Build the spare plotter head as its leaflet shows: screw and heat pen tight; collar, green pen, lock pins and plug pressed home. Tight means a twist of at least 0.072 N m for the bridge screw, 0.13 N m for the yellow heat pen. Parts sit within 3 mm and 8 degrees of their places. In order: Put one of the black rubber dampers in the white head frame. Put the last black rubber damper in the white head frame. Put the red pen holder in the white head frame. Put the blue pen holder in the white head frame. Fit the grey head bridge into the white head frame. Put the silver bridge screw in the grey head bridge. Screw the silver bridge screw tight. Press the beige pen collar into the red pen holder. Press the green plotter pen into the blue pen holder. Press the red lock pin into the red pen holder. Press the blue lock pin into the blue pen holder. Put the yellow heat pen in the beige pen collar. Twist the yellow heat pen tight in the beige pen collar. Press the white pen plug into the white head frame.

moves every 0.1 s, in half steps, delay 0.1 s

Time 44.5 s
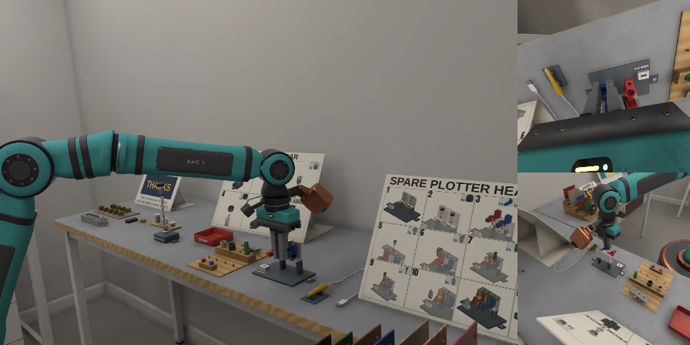C510 R508606525500600500431500573011

R497498501
hold
R497498501500500500522
hold
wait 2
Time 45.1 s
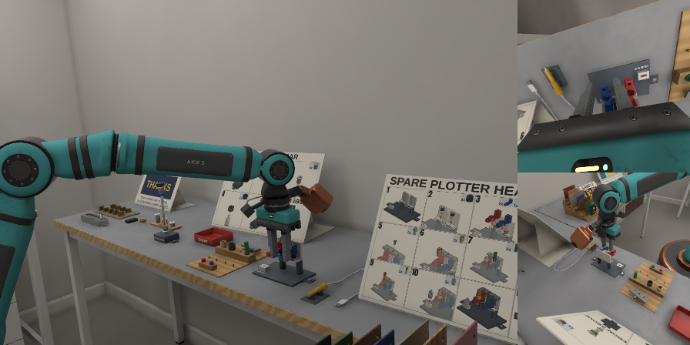C510 R507606525500600500431500573033

R498494499
R498476499
R496454503
R492428516
R484416537500502500500
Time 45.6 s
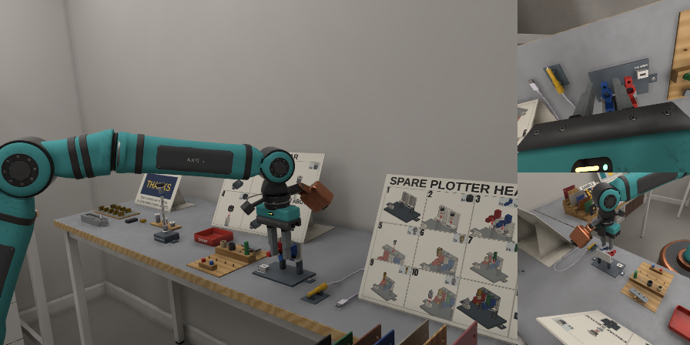C510 R508603525500600500431500573033

R473434569500504500500
R463464600500506500500
R457490621500508500500
R455496629500508500500
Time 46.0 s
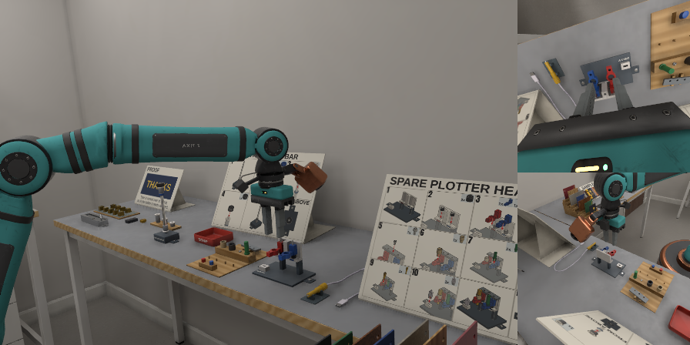C510 R504592534500600500433500574033

R453496628500508500500
R453496628500508500500
R454498627500510500500
R455502625500510500500
